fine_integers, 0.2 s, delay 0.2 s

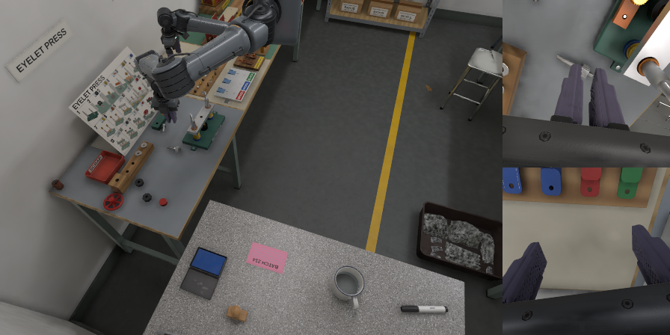R 516 -138 935, 0 0 -100, 0 100 0, 94. L 414 307 954, 0 0 -100, -100 -3 0, 13. Base. Camera -63 1172 1919, 9 -55 -83, -99 -12 -4
51610,-13758,93518,1,-31415,-7,9400,41361,30650,95406,22519,-21847,-6,1327,0,0,0

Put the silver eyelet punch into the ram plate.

51651,-13814,93568,-3,-31417,1,9400,45077,28513,94111,22865,-21494,9,1727,4,-5,-2
